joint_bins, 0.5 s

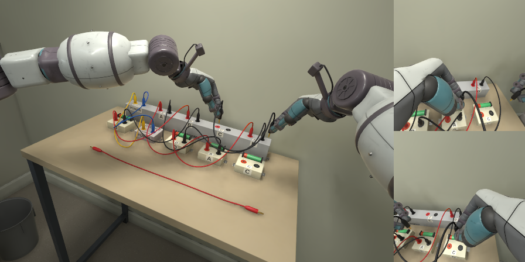R joints 136 57 -88 79 105 -54 38, 915 -325 201, 2 60 -80, 99 -9 -5, 0, tips 19 46 153, 24 71 156, 9 56 79. L joints 132 23 -83 81 73 -56 84, 921 -137 198, 1 -61 -79, -99 -9 5, 0, tips 19 -47 153, 24 -72 156, 9 -56 79. Torso joints 286. Base. Camera 260 -314 483, 82 30 -48, 40 -91 11

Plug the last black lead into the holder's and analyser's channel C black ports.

135 133 111 154 79 144 204 0 128 128 128 128 128 128 128 128 128 123 93 137 44 164 131 57 0 128 126 127 129 130 127 128 128 128 128 128 128 128
